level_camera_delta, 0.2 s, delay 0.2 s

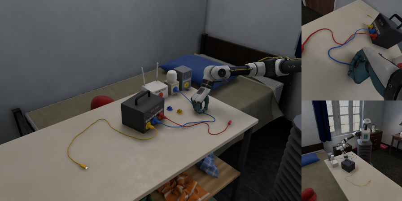R 264 773 1172, 11 98 -15, -81 0 -59, 0, tips 18 38 105, 19 52 107, 6 44 68, -9 40 60, -21 40 54. Base. Camera 767, 0 51 86, 100 1 0

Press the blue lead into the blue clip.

R499498500500500500500t501509496i502492496m500500496r500501498l500501498 B500500500
